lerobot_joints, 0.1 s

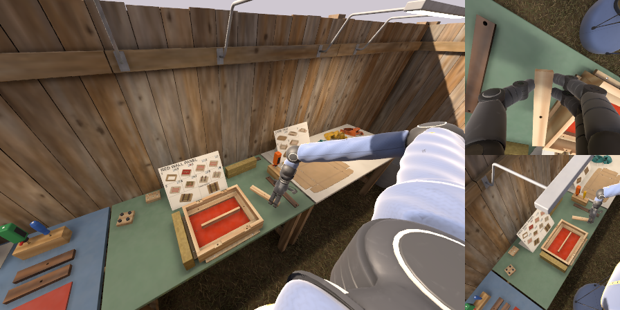R joints 85 80 -116 110 -57 -7 3, 542 -575 111, 4 9 -100, -40 91 7, 28, tips 0 -24 176, 15 26 178, -15 26 178. Torso joints 899. Base. Camera 131 -51 929, 71 -37 -60, -47 -88 0
{"j1.pos": 85.2, "j2.pos": 80.1, "j3.pos": -115.5, "j4.pos": 109.7, "j5.pos": -57.0, "j6.pos": -7.4, "j7.pos": 2.9, "grip.pos": 18, "thumb_x.pos": 0.0, "thumb_y.pos": -24.3, "thumb_z.pos": 175.8, "index_x.pos": 15.2, "index_y.pos": 26.2, "index_z.pos": 177.5, "middle_x.pos": -15.2, "middle_y.pos": 26.1, "middle_z.pos": 177.5, "t1.pos": 898.6, "forward.pos": 0.0, "left.pos": 0.0, "turn_left.pos": 0.0}

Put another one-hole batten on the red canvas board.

{"j1.pos": 86.3, "j2.pos": 77.6, "j3.pos": -116.8, "j4.pos": 111.1, "j5.pos": -54.2, "j6.pos": -5.4, "j7.pos": -10.3, "grip.pos": 9, "thumb_x.pos": 0.0, "thumb_y.pos": -3.1, "thumb_z.pos": 167.2, "index_x.pos": 15.2, "index_y.pos": 9.4, "index_z.pos": 172.5, "middle_x.pos": -15.2, "middle_y.pos": 8.2, "middle_z.pos": 171.5, "t1.pos": 899.0, "forward.pos": 0.0, "left.pos": 0.0, "turn_left.pos": 0.0}
